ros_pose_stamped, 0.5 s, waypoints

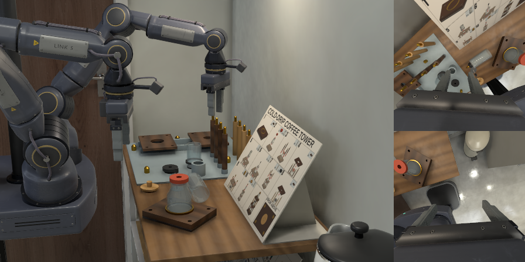R 241 -335 293, 0 0 -100, -20 -98 0, 110. L 566 109 252, 0 -1 -100, -65 -76 1, 42. Base. Camera 172 -1631 712, 18 94 -28, 98 -19 -1
right_pose: {position: {x: 0.2413, y: -0.3352, z: 0.2931}, orientation: {x: -0.995, y: 0.102, z: 0.000, w: 0.002}}
right_gripper: {position: 0.1100}
left_pose: {position: {x: 0.5659, y: 0.1095, z: 0.2524}, orientation: {x: 0.937, y: -0.348, z: -0.001, w: 0.003}}
left_gripper: {position: 0.0420}
base: {forward: 0.0000, left: 0.0000, turn_left: 0.000}

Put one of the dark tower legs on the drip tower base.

right_pose: {position: {x: 0.2414, y: -0.3349, z: 0.2932}, orientation: {x: -0.995, y: 0.102, z: 0.001, w: 0.001}}
left_pose: {position: {x: 0.6139, y: 0.1805, z: 0.2175}, orientation: {x: 0.941, y: -0.339, z: 0.000, w: 0.000}}
left_gripper: {position: 0.0389}
